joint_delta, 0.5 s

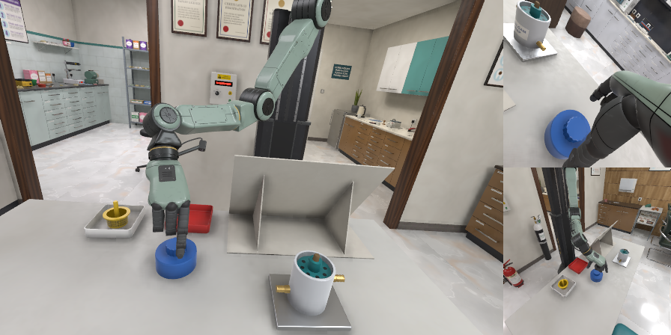R joints 45 31 59 34 -75 -69, 600 -357 96, 0 0 -100, 94 33 0, 82, tips 19 -13 148, 20 125 148, 8 52 90, -13 48 80. Torso joints 837. Base. Camera 1063 -243 445, -93 9 -35, 5 99 10

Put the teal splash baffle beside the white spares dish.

R487488575476490687482t500511501i499483502m500500500r500501499 B500500500
